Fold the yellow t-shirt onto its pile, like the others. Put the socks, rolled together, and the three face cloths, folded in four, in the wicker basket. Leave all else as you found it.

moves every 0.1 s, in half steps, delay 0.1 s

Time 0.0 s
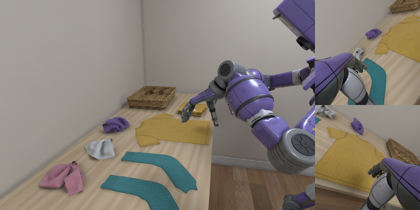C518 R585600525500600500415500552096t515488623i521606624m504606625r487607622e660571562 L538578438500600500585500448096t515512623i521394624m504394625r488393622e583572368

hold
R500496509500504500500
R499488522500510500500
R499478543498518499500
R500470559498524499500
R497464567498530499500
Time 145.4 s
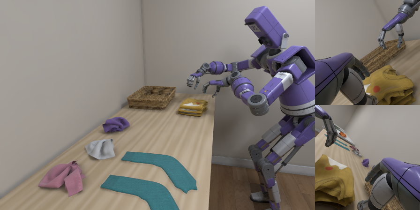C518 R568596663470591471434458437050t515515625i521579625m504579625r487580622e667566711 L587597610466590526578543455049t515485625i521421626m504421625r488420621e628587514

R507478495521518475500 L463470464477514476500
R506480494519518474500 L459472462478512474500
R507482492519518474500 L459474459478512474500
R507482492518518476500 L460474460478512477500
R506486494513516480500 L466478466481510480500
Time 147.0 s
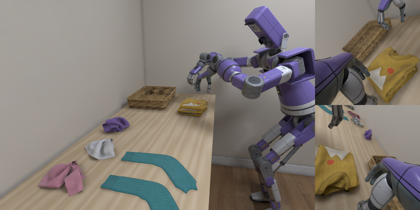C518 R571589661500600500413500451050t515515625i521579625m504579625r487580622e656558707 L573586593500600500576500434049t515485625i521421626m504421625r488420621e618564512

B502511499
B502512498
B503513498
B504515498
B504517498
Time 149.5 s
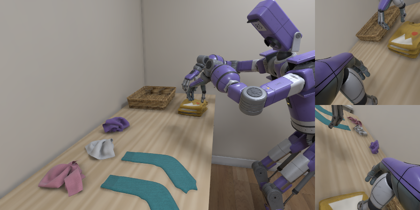C518 R554589604500600500410500457050t515515625i521579625m504579625r487580622e641558645 L552586536500600500572500430049t515485625i521421626m504421625r488420621e592564452

B509541495
B509541495
B509542495
B509542495
B510542495
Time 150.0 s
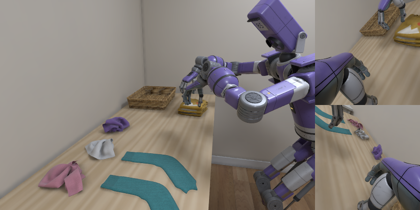C518 R548589585500600500409500458050t515515625i521579625m504579625r487580622e636558625 L545586518500600500570500429049t515485625i521421626m504421625r488420621e583564433

B510543495
B510543495
B509543495
B509543494
B509543495
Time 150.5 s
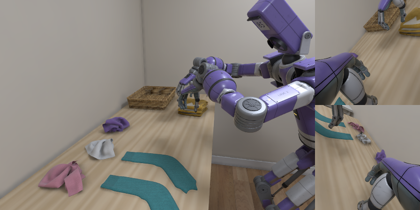C518 R541589566500600500408500460050t515515625i521579625m504579625r487580622e629558605 L537586499500600500569500428049t515485625i521421626m504421625r488420621e573564414

B510543495
B510542495
B510541495
B509541495
B509540495
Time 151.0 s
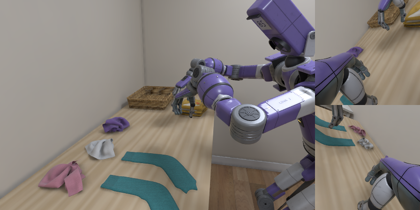C518 R534589548500600500408500462050t515515625i521579625m504579625r487580622e623558584 L528586480500600500568500426049t515485625i521421626m504421625r488420621e563564394

B509540495
B509540495
B509540495
B508538495
B508537495
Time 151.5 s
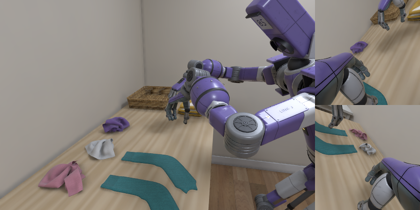C518 R527589530500600500407500463050t515515625i521579625m504579625r487580622e617558565 L520586463500600500566500425049t515485625i521421626m504421625r488420621e553564376

B508536496
B508535496
B508534496
B508534496
B507533496
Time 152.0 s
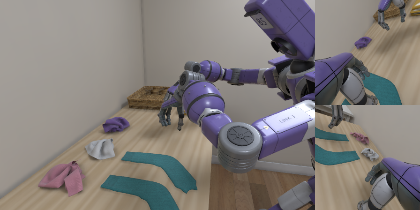C518 R520589515500600500406500465050t515515625i521579625m504579625r487580622e611558548 L512586447500600500565500424049t515485625i521421626m504421625r488420621e544564360

B507532496
B506530496
B506529496
B506527497
B506526497
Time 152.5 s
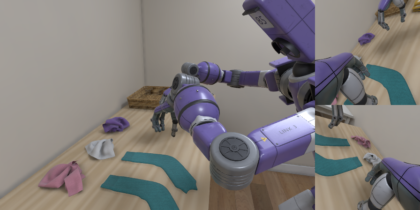C518 R515589501500600500406500466050t515515625i521579625m504579625r487580622e605558533 L505586434500600500564500423049t515485625i521421626m504421625r488420621e536564347

B506525497
B505523497
B505522497
B504520498
B504519498
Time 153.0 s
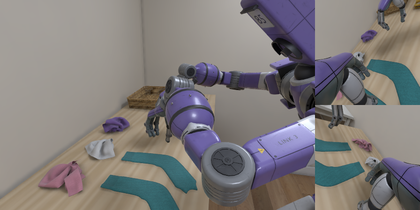C518 R510589491500600500406500467050t515515625i521579625m504579625r487580622e601558522 L500586424500600500563500423049t515485625i521421626m504421625r488420621e530564336

B504517498
B504515498
B503513498
B502512499
B502511499
